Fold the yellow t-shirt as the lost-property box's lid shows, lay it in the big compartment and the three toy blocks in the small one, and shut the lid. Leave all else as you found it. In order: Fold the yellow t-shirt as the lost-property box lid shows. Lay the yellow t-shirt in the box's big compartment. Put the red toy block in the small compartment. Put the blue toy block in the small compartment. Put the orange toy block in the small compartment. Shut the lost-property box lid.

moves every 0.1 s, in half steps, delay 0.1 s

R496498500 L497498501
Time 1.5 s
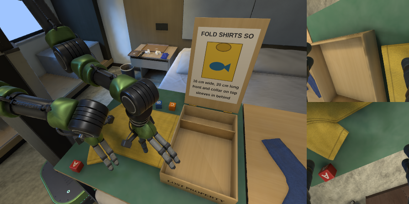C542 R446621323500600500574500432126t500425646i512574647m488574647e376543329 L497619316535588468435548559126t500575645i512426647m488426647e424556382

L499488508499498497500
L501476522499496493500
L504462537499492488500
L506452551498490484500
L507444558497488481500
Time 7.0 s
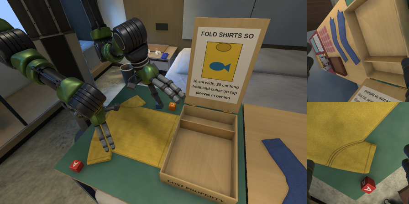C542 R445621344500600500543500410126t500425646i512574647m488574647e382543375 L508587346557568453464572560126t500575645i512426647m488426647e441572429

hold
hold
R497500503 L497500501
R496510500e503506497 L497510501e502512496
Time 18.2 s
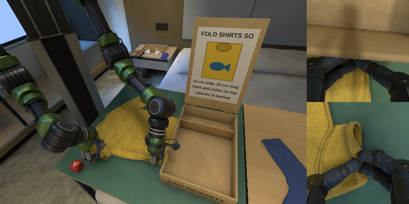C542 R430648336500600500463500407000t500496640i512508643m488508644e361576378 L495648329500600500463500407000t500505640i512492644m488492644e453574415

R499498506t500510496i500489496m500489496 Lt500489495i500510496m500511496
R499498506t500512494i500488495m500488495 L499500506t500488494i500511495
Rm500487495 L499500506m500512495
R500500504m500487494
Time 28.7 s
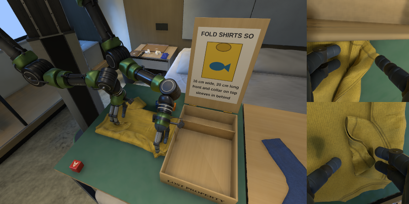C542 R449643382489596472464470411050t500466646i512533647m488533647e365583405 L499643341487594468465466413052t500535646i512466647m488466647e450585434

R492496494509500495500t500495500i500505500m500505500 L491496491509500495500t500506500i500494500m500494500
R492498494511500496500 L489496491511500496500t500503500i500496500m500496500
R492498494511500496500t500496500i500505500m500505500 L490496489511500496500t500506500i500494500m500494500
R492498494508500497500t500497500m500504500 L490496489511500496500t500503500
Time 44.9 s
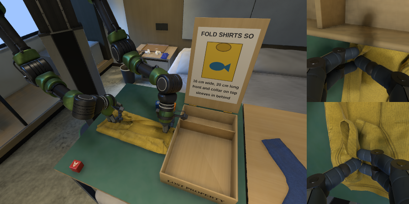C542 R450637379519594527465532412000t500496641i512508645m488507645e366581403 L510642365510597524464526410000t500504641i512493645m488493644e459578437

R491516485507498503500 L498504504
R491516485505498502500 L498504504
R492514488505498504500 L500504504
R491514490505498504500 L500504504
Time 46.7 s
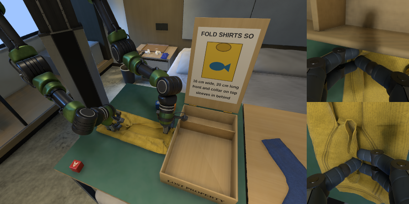C542 R448643374514593534466537413000t500496641i512508645m488507645e372574394 L510645366510596525464527411000t500504642i512493645m488493645e459578437

R492492492t500487504i500508501m500508502 L494492493t500512504i500491502m500491502
R493492495495500502500t500486503i500510502m500510502 L494492493t500513503i500490502m500490502
R493492495t500494501i500505501m500505501 L494492493497500501500t500506501i500495501m500495501
R494492493495500502500t500495500i500506500m500506500 L494492493t500506500i500494500m500495500
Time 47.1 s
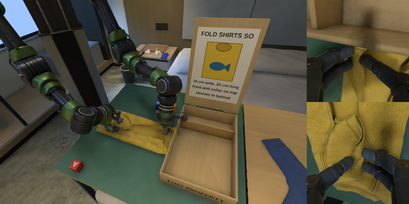C542 R447642372513594532466534413014t500484645i512515646m488514647e371574395 L509644364510597524464526410014t500516645i512485647m488485646e459578437

R492492492 L493492495m500496500
R492494492496500500500t500495500i500505500m500506500 L493492495497500501500t500505500i500495500m500495500
R492494494496500500500m500504500 L493492495m500496500
R494494499495500502500t500494500i500505500m500506500 L496494498496500500500t500505500i500495500m500495500
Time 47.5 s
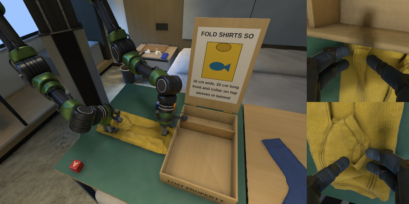C542 R446642371512595530465532412025t500478645i512520646m488520647e370575395 L509643363509597523464525410025t500522645i512479647m488480647e459577436

R496494505492500503500t500497500m500503500 L497496501495500502500
R497496507491500505500t500495500i500506500m500506500 L499496506495500502500t500505500i500495500m500495500
R499496508489500504500i500504500m500504500 L499496506494500504500
R499496508489500504500t500494500i500506500m500506500 L499496506492500503500t500505500i500495500m500495500
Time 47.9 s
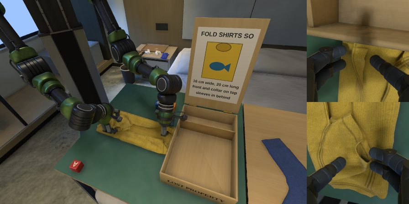C542 R446641371510596526465528411035t500473646i512525647m488525647e370576396 L509642363508597521464522410035t500527645i512475647m488475647e459578437

R499496508489500504500t500497500i500503500m500503500 L499498506t500503500
R498496510489500504500t500494500i500506500m500506500 L499498506493500501500t500505500i500494500m500494500
R498496510489500504500t500497500i500504500m500503500 L499498506493500501500t500503500i500496500m500496500
R498496510489500504500t500493500i500507500m500507500 L499496506492500503500t500505500i500494500m500494500
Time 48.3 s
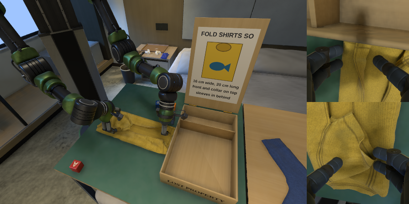C542 R446641372508597521464522409045t500468646i512530647m488531647e369578399 L509642364507598517463519409045t500532646i512470647m488470647e459579439

R498496510490500502500t500497500i500504500m500503500 L499496506i500497500m500497500
R499496508490500502500t500493500i500507500m500507500 L499496506494500504500t500506500i500495500m500495500
R498496510489500504500t500497500i500504500m500504500 L498498505494500504500t500504500
R499496508489500504500t500493500i500506500m500507500 L498498505492500503500t500506500i500494500m500494500
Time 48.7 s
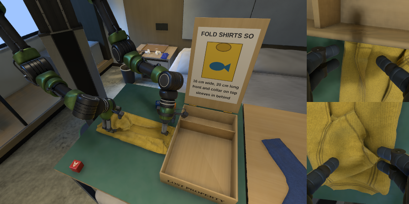C542 R446640373506599515464517408057t500462646i512536647m488536647e368579401 L509642364506599514463515408055t500537646i512465647m488465647e458580441

R498496510489500504500 L498498505493500501500t500504500
hold
Ri500502500
hold
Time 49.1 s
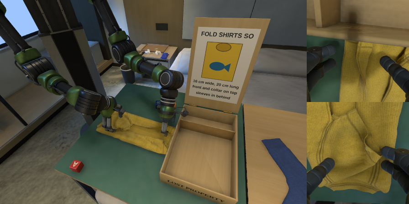C542 R446640374504599510463511408069t500456646i512542647m488542647e368580404 L509642365504599510463511408065t500542646i512460647m488460647e458581443

hold
R495490498499502497500 L499498502495500502500
R490480493497502492500 L499500502489500506500
R486472492496502489500 L499500502483500508500
R486468492494500489500 L497502501482500507500
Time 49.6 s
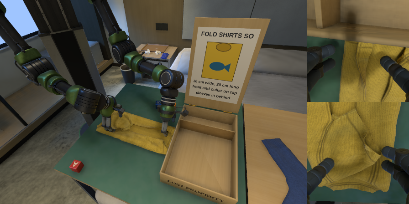C542 R446639374505599509463510408070t500456646i512543647m488543647e367581404 L509642365503600508463508408066t500542645i512459647m488459647e458581443

R487468490494500489500 L497502501480498506500
R487468490496502489500 L499502502480500506500
R487468490497502488500 L500502500479500508500
R486470487495502487500t500501500i500499500 L498502499482500507500
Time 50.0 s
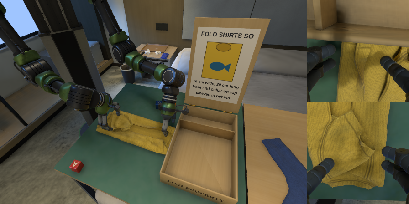C542 R444634372511599506463510408070t500456646i512543647m488543647e363583406 L509643365499600497463497407066t500542645i512459647m488459647e458583447

R485480469485498485500t500504500i500497500m500497500 L495502491487500505500
R485488450473496482500t500503500i500498500 L489500484
R483496434462494481500t500505500i500496500m500496500 L486498476
R482496427458494481500t500502500i500498500 L486498472
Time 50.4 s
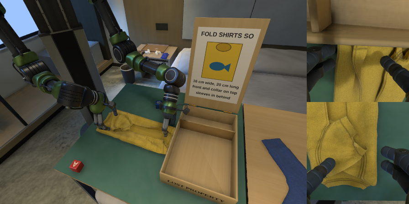C542 R443631368519598500464507407066t500458646i512541647m488541647e359585407 L509643364496599489463488408066t500542645i512459647m488459647e458584448

R481492424456492481500t500504500i500497500m500497500 L486498472
R479488425455492482500t500501500 L486498472
R478484427454490484500t500504500i500497500m500497500 L485498474
R472482429454490486500t500501500i500499500m500499500 L486496472
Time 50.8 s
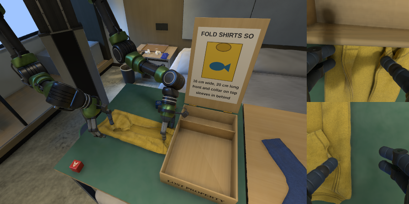C542 R440630355530593479468489406060t500462646i512538647m488538647e354587408 L507644359496599489463488408066t500542645i512459647m488459647e458583446

R470476430453490488500t500504499i500497499m500497499 L486498472
R468474433452490490500t500501500i500499500m500499500 L485498474
R466470434451488492500t500504500i500497500m500497500 L486498472
R464468438452488494500t500501500i500497500 L486496472
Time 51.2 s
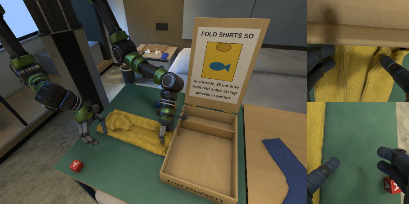C542 R437627343538583459471468410054t500464645i512536646m488536646e350590411 L505643354496599489463488408066t500542645i512459647m488459647e458581443

R462464442451486496500t500504500m500497500 L486496472
R459460445452488499500t500501500i500497500m500497500 L485498474
R457458448452486500500t500504500 L485498474
R456454450451486502500t500501500i500497500m500497500 L485496474t500499500i500501500m500501500
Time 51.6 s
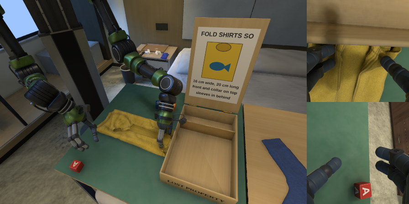C542 R431621333544568442476446419049t500467645i512533646m488533647e345591414 L503643350496599489463488408066t500542645i512459647m488459647e459579440

R455454454452486505500t500504499 L487486481
R456450456451486507500t500501500i500497500m500497500 L485476489
R453450462452486509500t500503500i500498500 L485466494t500495500i500504500m500504500
R452448466451486511500t500501501i500497501m500497500 L484464497t500491499i500507499m500507499
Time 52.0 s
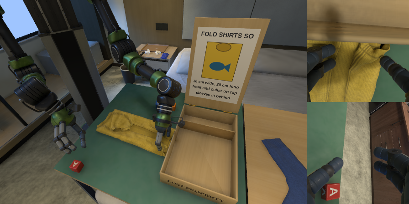C542 R425614325549552430483427434043t500470645i512531646m488531647e341593417 L501642346496599489463488408065t500541646i512460647m488460647e459578438

R449448471452486514500t500504499i500497499m500497499 L484462497t500485498i500511499m500511499
R449448473452486514500t500501500i500497500m500497500 L483462499t500501500i500501500m500501500
R450446476453488517500t500504499m500497499 L477456503500498496500t500505501
R450448480454488519500t500501500i500498500m500498500 L472450509500498491500t500506501
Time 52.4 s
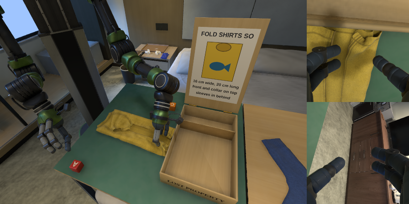C542 R417605319552536422493411455038t500473645i512527646m488527646e337594421 L499636346496599489463488408046t500531644i512468646m488468646e457579438

R448446484455488522500t500504500i500497500m500497500 L468444514499498487500
R450450489457488523500t500500501i500499500m500499500 L467446516500498485500
R464462493469492517500t500503500i500497500m500497500 L475458513
R477478497t500499500i500500501m500500501
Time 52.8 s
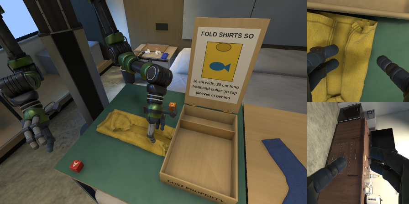C542 R410597316555522419506403477032t500475645i512525646m488525646e333595424 L495629347502599488463490408056t500537645i512464647m488464647e452583442

Rt500499500 L494490504
Ri500501500m500501500
hold
hold
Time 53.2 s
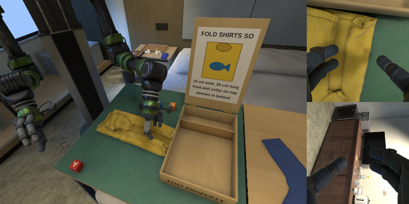C542 R407594315555518418510402485033t500475645i512525647m488525647e332595426 L493626348505599489463491407056t500537645i512464647m488464647e451584443

L501498503498510486500i500501500m500501500
L505498502496520474500t500499500
L508498501496528465500t500496500i500503500m500503500
L509494500495532463500t500499500i500501500m500501500
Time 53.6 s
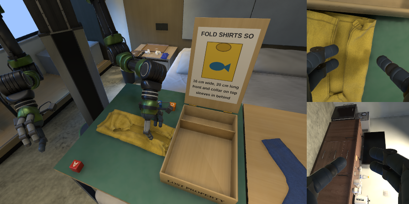C542 R407594315555518418510402485033t500474645i512525647m488525646e332595426 L494626348509599488459492409055t500537645i512464647m488464647e450584443

L509492500495532461500t500496500i500503500m500503500
L506490501495534461500t500501500i500501500m500501500
L505488498497534462500t500501500
L505486498497532462500t500501500
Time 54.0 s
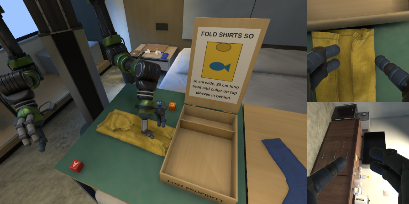C542 R407594315555518418510402485033t500474645i512525647m488525646e332595426 L496625347527595482443501418050t500534646i512466647m488467647e447586446

L503486497497532462500
L502482496497532462500t500499500i500501500
L499482497497534462500t500496499i500503499m500503499
L497480497497534462500t500499500i500501500m500501500
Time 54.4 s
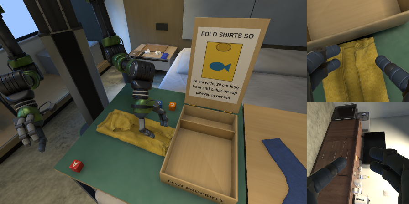C542 R407594315555518418510402485033t500474645i512525647m488525646e332595426 L497623347542587475431513429051t500535645i512466647m488467647e445587448

L495478496497534462500t500497500i500503500m500503500
L493476495496534463500t500500501i500500501m500500501
L492476494498534464500i500501500m500501500
L492474494499532462500t500499500i500501500
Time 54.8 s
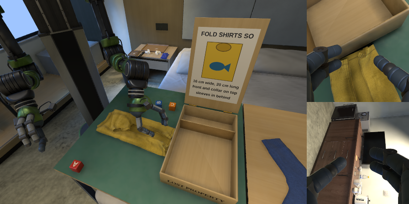C542 R407594315555518418510402485033t500474645i512525647m488525646e332595426 L497619345554577465423527442046t500532645i512469647m488469647e442589451

L489474495499532462500t500499500i500501500
L486472496499532462500
L483472495499534462500m500501500
L482470496501534463500t500499500i500501500m500501500
